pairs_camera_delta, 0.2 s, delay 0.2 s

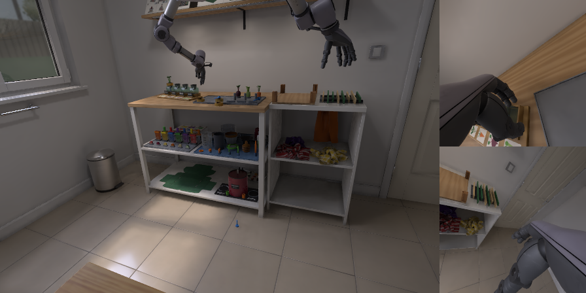R 473 -342 982, 6 93 37, 89 -22 40, 96, tips 15 -12 123, 26 105 124, 5 106 125, -16 106 122, -40 102 103. L -141 -499 1851, -11 92 39, -5 38 -92, 41, tips 15 -19 124, 23 -74 125, 5 -75 126, -11 -40 66, -27 -38 59. Base. Camera 1206, -6 -93 -37

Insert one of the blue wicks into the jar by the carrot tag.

R: position x=+0 y=+0 z=+0 rotation rx=+0.1 ry=+0.0 rz=+0.0 | L: position x=+93 y=+59 z=-53 rotation rx=+4.3 ry=+18.5 rz=+19.8 grip=-6 thumb thumb_x=+0 thumb_y=-3 thumb_z=+0 index index_x=+0 index_y=+2 index_z=+0 middle middle_x=+0 middle_y=+3 middle_z=-1 ring ring_x=+0 ring_y=+0 ring_z=+0 little little_x=+0 little_y=+0 little_z=+0
